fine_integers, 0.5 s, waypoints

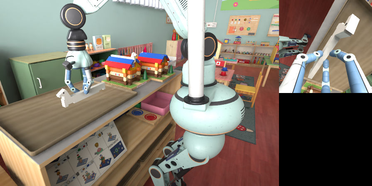R 271 418 969, 0 0 -100, 100 5 0, 20, tips 0 -16 147, 16 11 147, -16 11 146. Base. Camera -225 759 1197, 52 -76 -40, -82 -57 1
27076,41788,96862,21660,22729,17,2033,0,-1578,14688,1630,1061,14710,-1601,1070,14649,0,0,0

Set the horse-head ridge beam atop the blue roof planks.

28326,32137,104285,18886,25091,-24,548,0,89,13804,1043,-107,14250,-1028,-100,14160,0,-1,0
